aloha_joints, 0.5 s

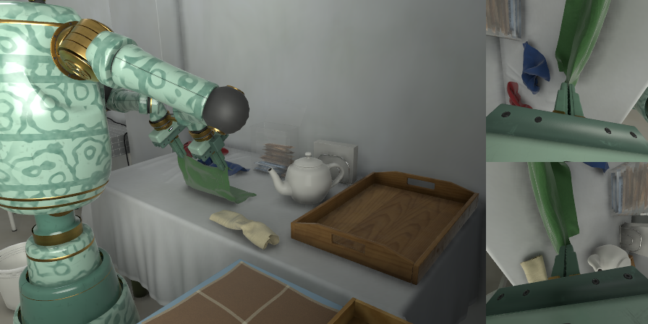R joints 50 62 -75 133 55 -90 12, 405 -243 130, 48 0 -88, 88 -1 48, 1. L joints 64 5 -90 104 72 -121 46, 406 -50 132, 46 -1 -89, -89 0 -46, 2. Torso joints 346. Base. Camera -338 -1048 495, 68 66 -31, 68 -73 -5
[1.112, 0.089, -1.566, 1.823, 1.249, -2.116, 0.799, 0.02, 0.866, 1.081, -1.314, 2.323, 0.954, -1.570, 0.211, 0.01, 0.346, 0.000, 0.000, 0.000]

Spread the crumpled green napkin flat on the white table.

[1.018, 0.084, -1.640, 1.829, 1.188, -2.088, 0.846, 0.00, 0.721, 1.092, -1.382, 2.340, 0.745, -1.515, 0.274, 0.00, 0.346, 0.000, 0.000, 0.000]
